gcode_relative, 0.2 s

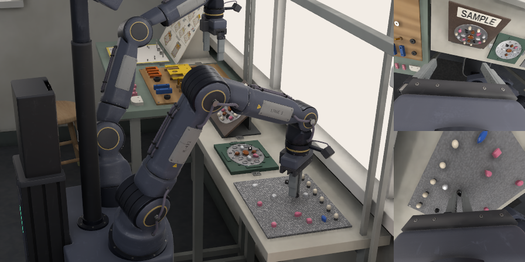R 490 -230 30, 0 0 -100, -82 -58 0, 11. L 492 351 259, 0 0 -100, 0 -100 0, 110. Base. Camera -297 -1476 857, 34 85 -41, 93 -37 1

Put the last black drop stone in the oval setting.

T1 G91 G1 X-1.4 Y8.8 Z17.1 A0.0 B0.1 C4.0 S0.1
